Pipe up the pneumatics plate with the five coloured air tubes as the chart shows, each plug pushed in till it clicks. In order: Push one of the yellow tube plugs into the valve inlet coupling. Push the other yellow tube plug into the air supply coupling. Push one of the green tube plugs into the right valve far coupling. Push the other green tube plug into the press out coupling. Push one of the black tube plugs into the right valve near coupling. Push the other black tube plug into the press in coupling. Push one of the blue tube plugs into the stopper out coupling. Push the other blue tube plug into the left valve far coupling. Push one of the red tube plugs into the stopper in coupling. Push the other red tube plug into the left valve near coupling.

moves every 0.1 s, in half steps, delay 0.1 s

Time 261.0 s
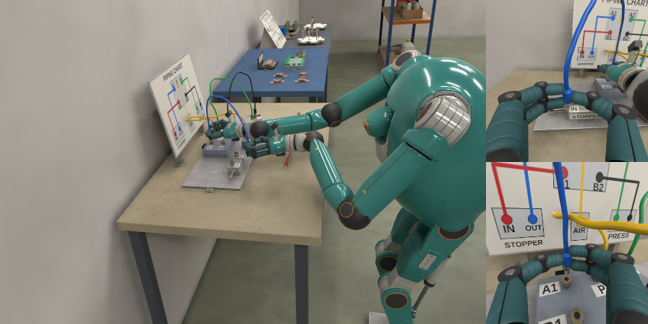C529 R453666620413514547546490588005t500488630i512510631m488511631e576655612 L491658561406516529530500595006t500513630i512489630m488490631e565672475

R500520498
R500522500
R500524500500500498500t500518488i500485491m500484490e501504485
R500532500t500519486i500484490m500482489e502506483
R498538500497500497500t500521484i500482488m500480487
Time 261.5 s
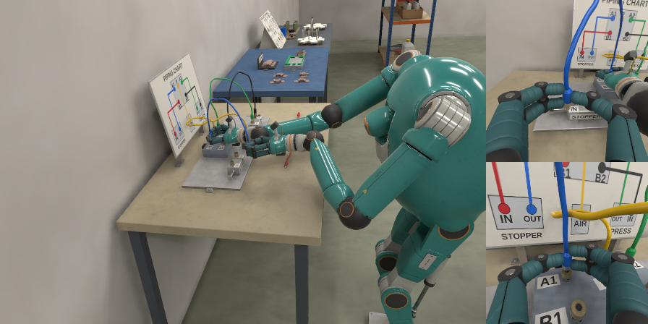C529 R453670620413513547546489588005t500488630i512510631m488511631e576655610 L491657561406515529530500595006t500513630i512489630m488490631e566672475

R500544502497500495500t500522483i500481487
R500548502
R500544502497500495500
R500544502 L494500501
hold
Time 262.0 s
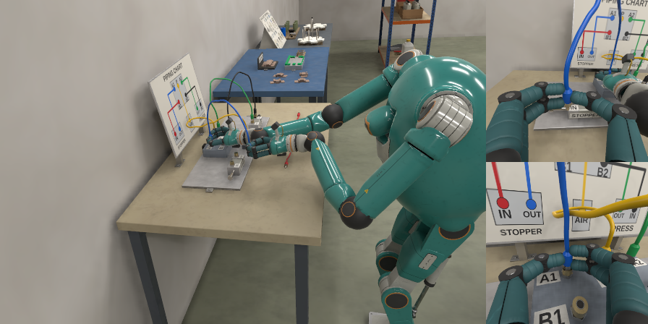C529 R453672620412514546545490589005t500489629i512511631m488511631e575654608 L492658560406516529530500595006t500513630i512489630m488490631e566672475

hold
hold
R502532502499502496500
R502520502500502498500
R504508499500502500500
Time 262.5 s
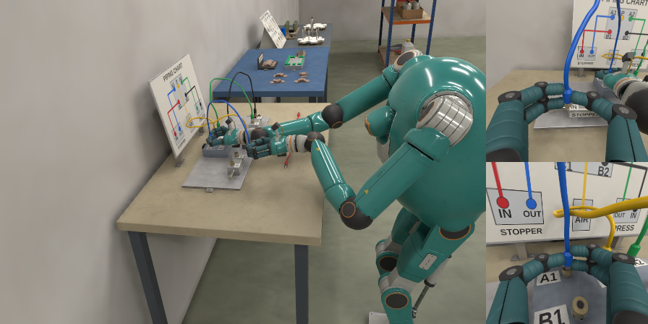C529 R452672620413514546545489589005t500489629i512511631m488512631e575655608 L492658560406516529530500595006t500513630i512489630m488490631e566673475

R504498499500502502500
R502496500
hold
hold
hold
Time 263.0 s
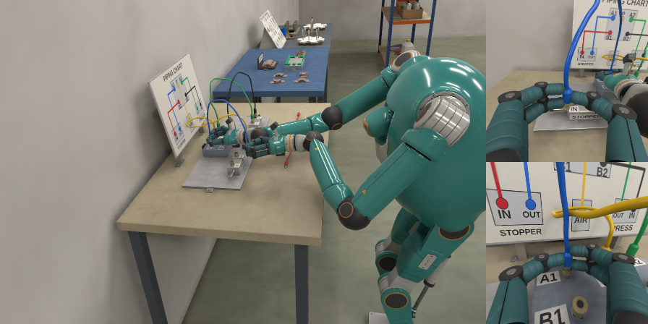C529 R453672620413514547546490588005t500489630i512510631m488511632e576656609 L491658561406515529530500595006t500513630i512489630m488490631e565673475

Rt500521483
R502500500t500514489i500487491m500486491
Rt500500498i500501497m500500497
R502502500t500490500i500511499m500509499
Rt500488501i500513500m500512500
Rt500487502m500512501
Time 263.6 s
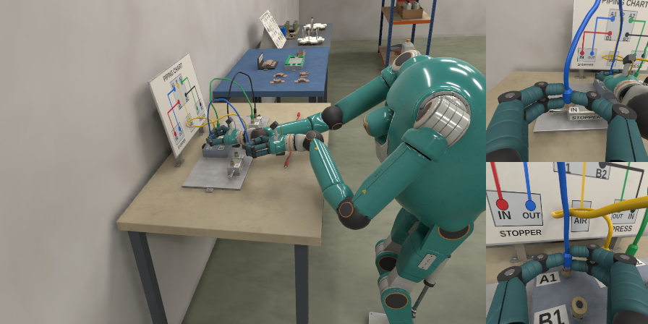C529 R453671620413513547546490588013t500484629i512515630m488515630e576655609 L491657561406515529530500595006t500513630i512489630m488490631e565672475

Rt500494500i500505500m500506500
Rt500499499i500501500m500501500
R504506499
R509504496
R522500489
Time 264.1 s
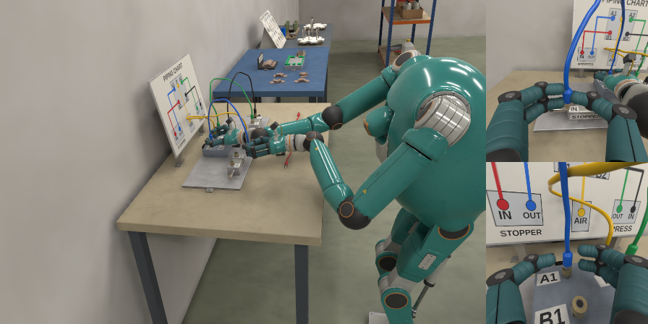C529 R453672620413513547546489588029t500476629i512522630m488523631e576656609 L491658561406515529530500595006t500513630i512489630m488490631e566672475

R537496481
R559490470
R577480458
R588474452e558554510
R593472450e557548508
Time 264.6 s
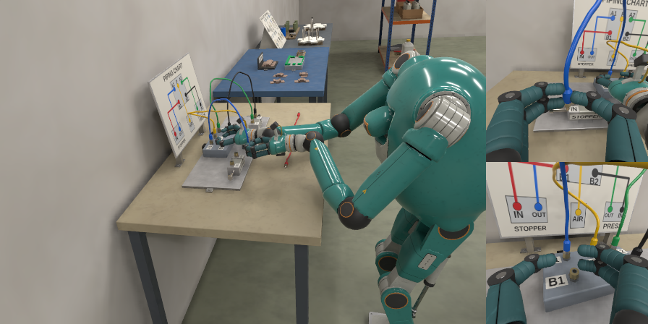C529 R466669613413514547546489588028t500477629i512522630m488522631e587667612 L491658561406515529530500595006t500513630i512489630m488490631e566672475

R597472456500500500500e556544504
R595472466497498497500e554536504
R591474494494496491500e553530517
R587476521489494486500e550522532
R583480549485492481500e545514547
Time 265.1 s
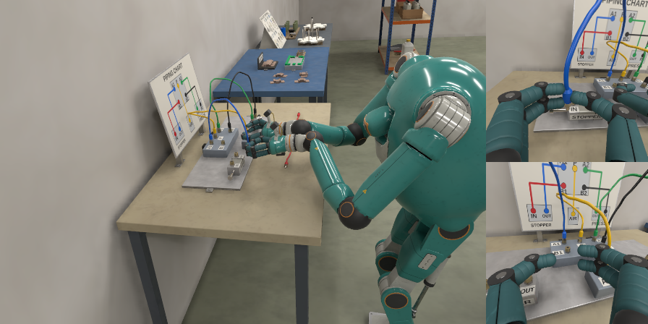C529 R492661604412518545543490590028t500477629i512522630m488522631e602679615 L491657560406515529530500595006t500513630i512489630m488490631e566672475

R581478568483490477500e542504558
R579480577480490476500e537496563
R571480570483490477500e530488561
R558484557485492481500
R542488542488494484500
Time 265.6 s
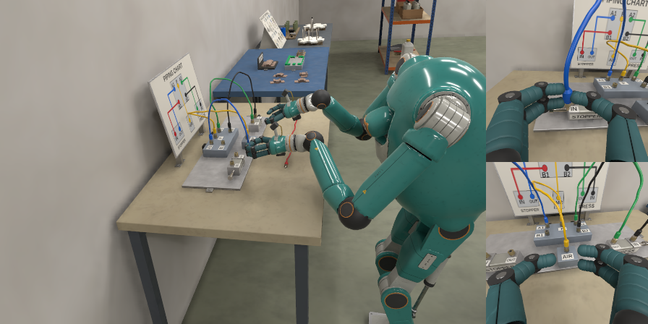C529 R514655621415542531533497594028t500477629i512522630m488522631e613679630 L491658561406515529530500595006t500513630i512489630m488490631e565672475

R524494523494496491500
R508498510
R501500504500500498500 L501500504
R500500500 L502502508
L505504521498504500500
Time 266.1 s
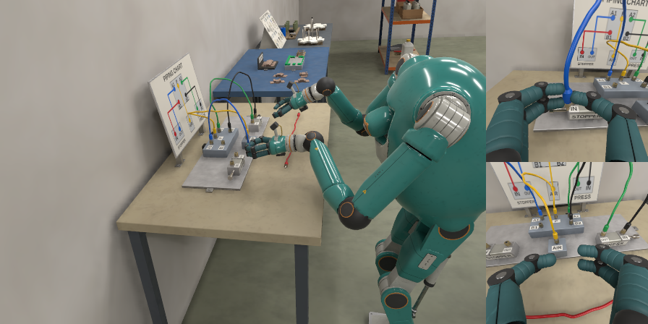C529 R521654627417550526529500596028t500477629i512522630m488522631e615678635 L491658561406516529530500595006t500513630i512489630m488490631e566672476

L508506537494506499500
L508508556492508500500e489490535
L501512569492508500500e485486544
L481514572494508499500e481480553
L460516568496506499500e479476554
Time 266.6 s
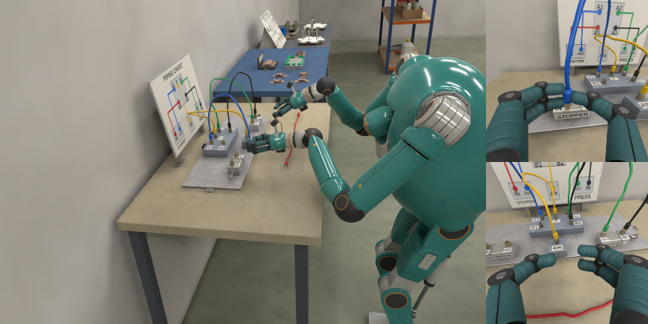C529 R521654627417550526529500596028t500477629i512522630m488522631e615678635 L492660573407517534535505594006t500513630i512489630m488490631e564671484

L445512557498504500500t500483488i500514492m500517490e479470552
L443510546t500481486i500515491m500518489e481472545
L457506528t500479484i500517489m500520487e491482533
L476506514t500478483i500518488m500521486e502496520
Lt500479484i500517489m500520487
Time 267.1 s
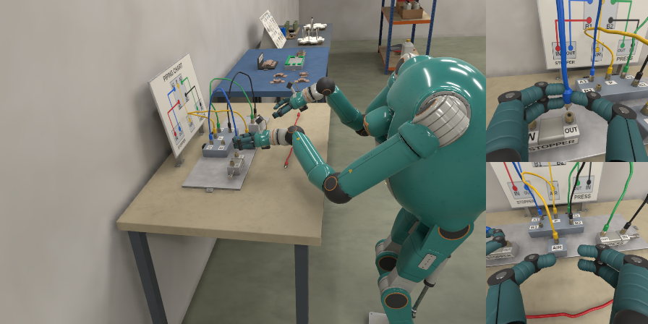C529 R521654627417550526530500596028t500477629i512522630m488522631e615678635 L479663587408518536538507592006t500512630i512489630m488490631e559664497

Lt500482488i500514492m500517490
L500500500t500484489i500513493m500516491
hold
hold
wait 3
L500506500
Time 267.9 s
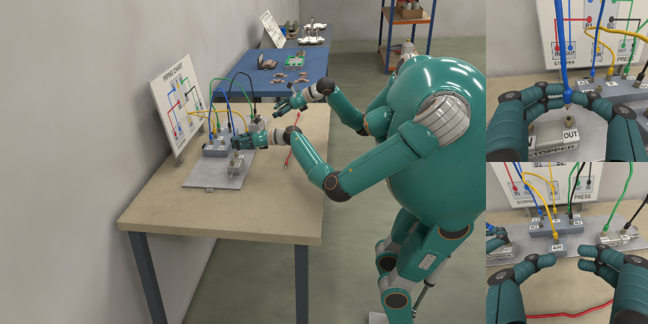C529 R521654627417550526529500596028t500477629i512522630m488522631e615678635 L478663588408518536538507592006t500513630i512489630m488490632e559664498

L500512500
L500518502498500500500
L502522502e515514505
L502524500e520518508
L500522498e518516506
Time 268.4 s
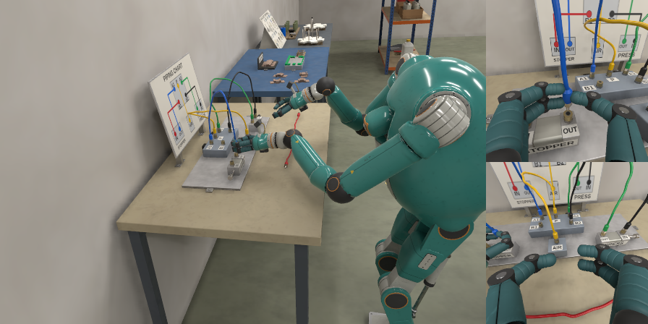C529 R521654627417550526530500596028t500477629i512522630m488522631e615678635 L479668588409518536538508592006t500513630i512489630m488490632e561666499

L498520500
L500522500
L498522498500500498500t500482488i500514492m500517490
L498532498t500480485i500516490m500518488e514512507
L496536499497500497500t500479484i500517489m500520487e519516510
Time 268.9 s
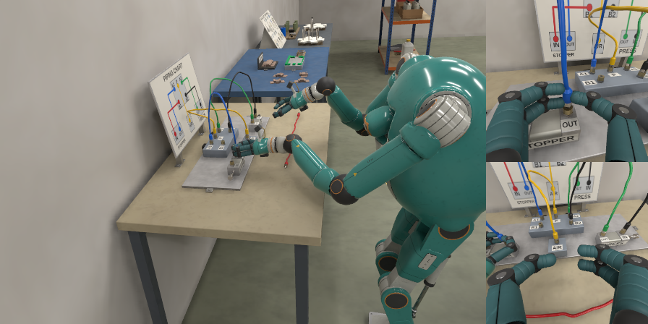C529 R521654627417550526530500596028t500477629i512522630m488522631e615678635 L479672588409518537538507592006t500513630i512489630m488490632e564668500

L496544499497498495500t500478483i500518488m500521486e519514510
L495548497
L495542497i500518489
L495544497497500495500
hold
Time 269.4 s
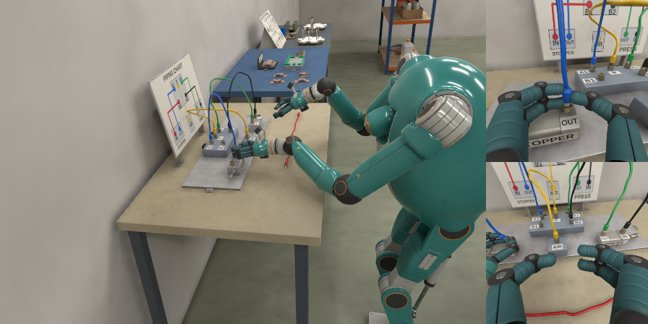C529 R521654626417550526529500596028t500477629i512522630m488522631e616678635 L478673588409518537538508592006t500512629i512489630m488490631e567670502

hold
hold
L497532497
L497520497499498496500
L499508496500498500500
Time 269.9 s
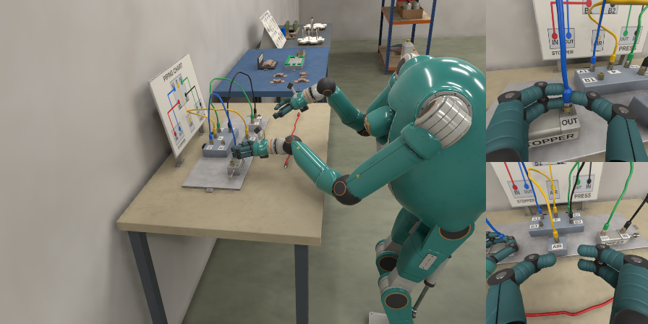C529 R521654627418550526530500596028t500477629i512522630m488522631e616678635 L478673588409519537539508592006t500512629i512489630m488490632e567670502

L501498496500498502500
L500496498
L500496498
Lt500479484i500517490m500520487
hold
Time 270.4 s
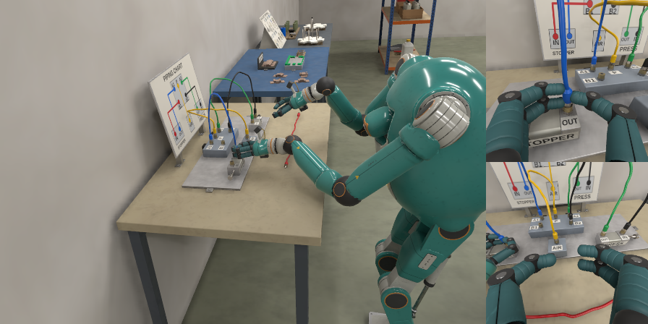C529 R521654627417550526530500596028t500477629i512522630m488522631e615678635 L479673588409518536538508592006t500512630i512489630m488490632e567671502

R500502502 Lt500478483i500518489m500520486
R504504507499498496500 Lt500485489i500511493m500513491
R508504519498494490500 Lt500499498i500499498m500499497
R516504535498488482500 L500500498t500509500i500490500m500489499
R522502550496482474500 Lt500511501i500488500m500487499
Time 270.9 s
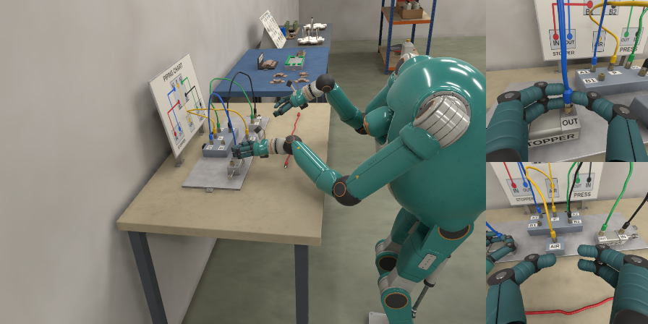C529 R522653630419554522526499596028t500477629i512522630m488522631e615677637 L479673588409518536538508592008t500514630i512488630m488489631e567671502

R528504570494476466500e506456564 Lt500511501i500489501m500488500
R533504583495470460500 L500506500t500506500i500495501m500494500
R534504589497466458500e512430581 Lt500501499m500499500
R534506587499466457500e525410593 L502504500
R536508586503464458500e537394592 L504504499
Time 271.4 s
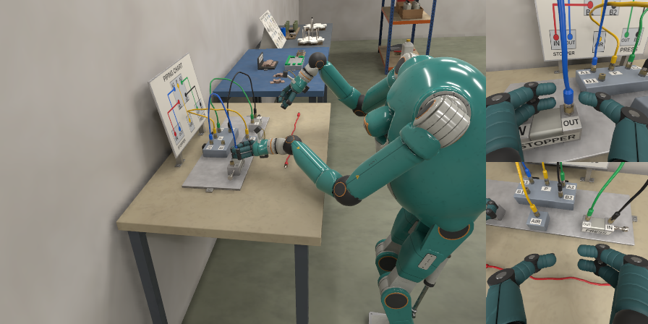C529 R531654650439579501499498600028t500477629i512522630m488522631e617664655 L478673588409518536538508592030t500524629i512478631m488477630e567670501

R538510586503462460500e538390580 L508504498
R538512586506460464500e528398559 L519500494
R535518584511458465500e513410540 L530498487
R535520584513456468500e501424524 L541488483499506496500
R534524580516454470500e495434515 L551488480496512493500
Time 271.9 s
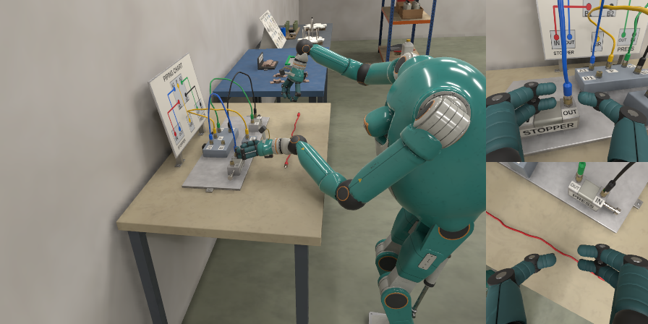C529 R541658674473596491460498592028t500477629i512522630m488522631e624635674 L484672586409519537539507592029t500523629i512478631m488478630e569673499

R531528575517452474500e490452508 L553488482495520487500e491506443
R531532573519450475500 L552492484494528481500e475494434
R529534563522446479500 L547492489489538478500
R525538556522444481500 L542494495486546474500
R521544547523444483500 L540498497482548473500
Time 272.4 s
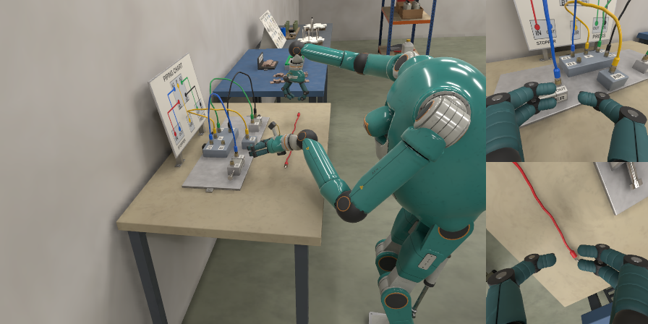C529 R550666694498600501422498562028t500477629i512522630m488522631e622624676 L498669582426535557562505578028t500523629i512478631m488478630e565672483

R517546539522446487500 L538500498477546472500e434426451
R515542531518452490500 L536502498472544476500e433416466
R511534522515462493500 L537502500468544476500e442416486
R507524515511474495500 L535504500463542480500
R504514509508484498500 L533504501459538483500
